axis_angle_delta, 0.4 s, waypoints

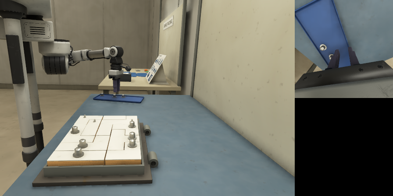R 558 90 71, 0 -1 -100, -64 -76 1, 28. Base. Camera 243 -1010 316, 42 87 -25, 91 -42 3

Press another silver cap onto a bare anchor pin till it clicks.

position: 0.9 7.8 -1.4; rotation: 0.97 -0.22 0.14 0.4
base: 0.0 0.0 0.0
